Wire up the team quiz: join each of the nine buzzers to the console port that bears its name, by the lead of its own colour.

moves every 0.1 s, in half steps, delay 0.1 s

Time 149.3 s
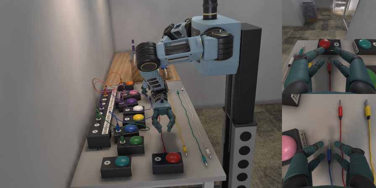C523 R503671654499587549600500502024t519480631i519520631m481519631r481481631e548576670 L518650497501553415400500499022t519519631i519481631m481481631r481519631e506567491

R503488484544500501500
R501488484544500501500
R501488482542500501500
R501490482538500503500
R503492482534500502500
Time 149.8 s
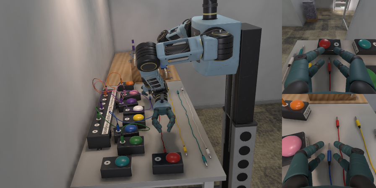C523 R503668651499566575600500502023t519481631i519519631m481519631r481481631e537584662 L518650497501553415400500499022t519519631i519481631m481481631r481519631e506567491

R503494486526500502500
R503496490518500499500
hold
R502498496504500500500
hold
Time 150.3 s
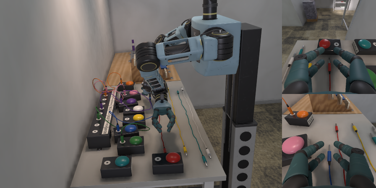C523 R503667649499553585600500502023t519481631i519519631m481519631r481481631e531589655 L518650497501553415400500499022t519519631i519481631m481481631r481519631e506567491

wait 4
R502500500
hold
hold
hold
R502516498
R504532498500502500500
R504538498e489516481
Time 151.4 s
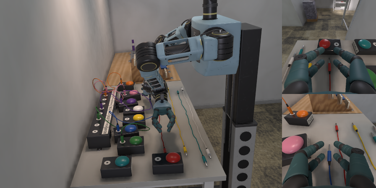C523 R503669649498553585600500502022t519481631i519519631m481519631r481481631e531590655 L518650497501553415400500499022t519519631i519481631m481481631r481519631e506567491

R502530498
R502518498
R502510498
R502504498
hold
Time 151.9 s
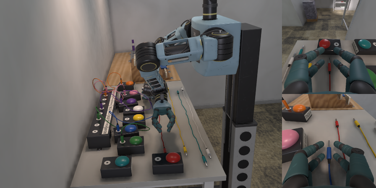C523 R504675649499553585600500501022t519481631i519519631m481519631r481481631e530593652 L518650497501553415400500499022t519519631i519481631m481481631r481519631e506567491

hold
Rt500504500i500495500m500495500r500505500
hold
Rt500504500i500495500m500495500r500505500
Rt500504500i500495500m500495500r500505500
Rt500504500i500495500m500495500r500505500
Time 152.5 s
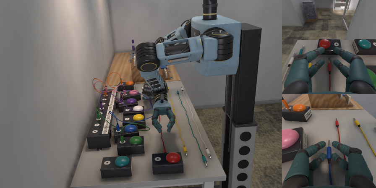C523 R503675649499553585600500501013t519485631i519515631m481514631r481486631e530593652 L518650497501553415400500499022t519519631i519481631m481481631r481519631e506567491

Rt500504500i500495500m500499500r500501500
Rt500504500i500495500r500500499
Rt500504500i500495500m500500499r500500499
Rt500504500i500495500
Rt500504500i500496500
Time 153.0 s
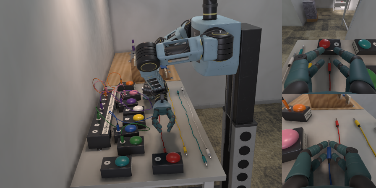C523 R503675649499553585600500501000t519491631i519507631m481514631r481486631e530593652 L518650497501553415400500499022t519519631i519481631m481481631r481519631e506567491

Rt500501500i500499500m500498500
Rt500503498i500495497m500493498r500506498
Rt500502498i500495497m500494498r500505498
Rt500502499
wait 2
R508492495
R515484491
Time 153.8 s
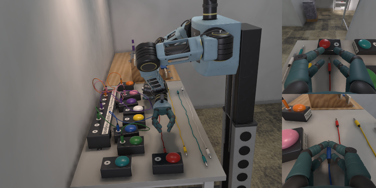C523 R504675649499553585600500501000t519492631i519505630m481513631r481487631e530593652 L518650497501553415400500499022t519519631i519481631m481481631r481519631e506567491

R521474487
R523466486
R517452485
R509436489
R497412486e499460520
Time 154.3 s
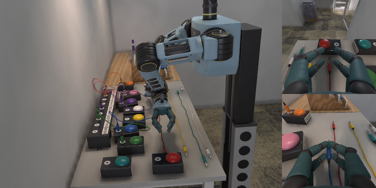C523 R507667647499553585600500501000t519492631i519505630m481513631r481487631e531590654 L518650497501553415400500499022t519519631i519481631m481481631r481519631e506567491

R491394481498502502500e481432515
R484382473492506505500e475414512
R478382466483512509500e481410513
R471392460475518512500e489414511
R465406455469520516500e495422510
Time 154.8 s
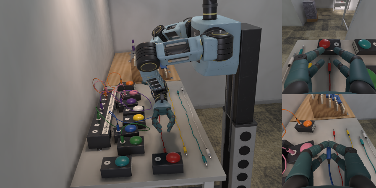C523 R504643641500560580600504497000t519492631i519505630m481513631r481487631e529575659 L518650497501553415400500499022t519519631i519481631m481481631r481519631e506567491

R461424453467520518500e494434502
R459438451467520518500
R457450451467520518500
R455460451467520518500
R455468451467520520500
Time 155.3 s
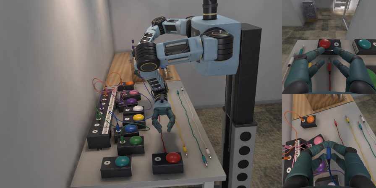C523 R494629630501579562597515479000t519492631i519505630m481513631r481487631e528562660 L518650497501553415400500499022t519519631i519481631m481481631r481519631e506567491

R453474451467520520500
R453478451467520520500
R453482451467520520500
R452484448467518520500t500501499i500497498
R452486448467518520500
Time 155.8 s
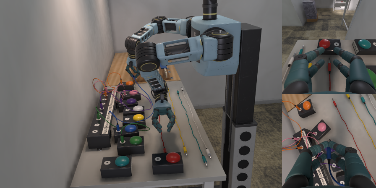C523 R483624619496592539589521459000t519492631i519505630m481513631r481487631e528560660 L518650497501553415400500499022t519519631i519481631m481481631r481519631e506567491

R450486446465518520500
R450488446465520520500i500497499
R448490446465520520500t500502500i500496499
R446490444467518520500
R444492444467518520500
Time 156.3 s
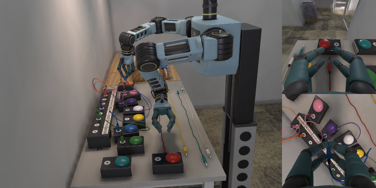C523 R470621606486598514578519440000t519492631i519505630m481513631r481487631e526561658 L518650497501553415400500499022t519519631i519481631m481481631r481519631e506567491

R444494444467518520500t500502499
R442498442465520520500
R442502442465520520500
R440508442467520520500t500502499
R440516440467518520500
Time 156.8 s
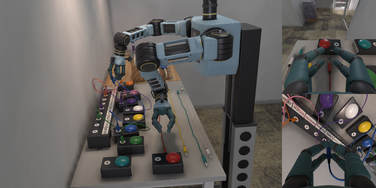C523 R456621593473596491565512425000t519492631i519505631m481513631r481487631e523564655 L518650497501553415400500499022t519519631i519481631m481481631r481519631e506567491

R438528439467518520500
R438544439467518520500
R444566444473516518500
R451586450481512513500
R466596466489506507500e483546459
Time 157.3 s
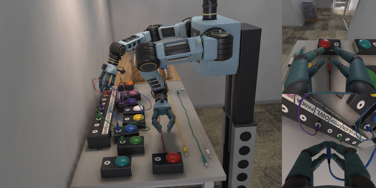C523 R441630579458587474553500415000t519492630i519505631m481513631r481487631e518571649 L518650497501553415400500499022t519519631i519481631m481481631r481519631e506567491

R481592479e485536463
R493570489
R500546496
R504526500
Rt500505498i500492496m500491496r500509497
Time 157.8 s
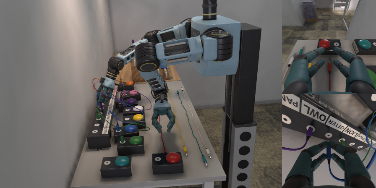C523 R437646576456585472552498414000t519492630i519505631m481513631r481487631e515579642 L518650497501553415400500499022t519519631i519481631m481481631r481519631e506567491

R502504500m500490496r500510497
Rt500505498i500492496
R502500498
hold
Rt500505498
hold
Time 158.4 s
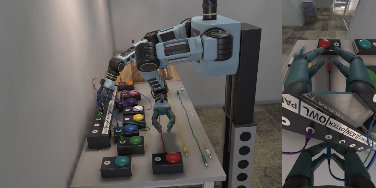C523 R437648576456585472552499414000t519493630i519505630m481512631r481487631e515580641 L518650497501553415400500499022t519519631i519481631m481481631r481519631e506567491

hold
R502502500
R504508500
R504512500
R504512500
R504512500
R504512498
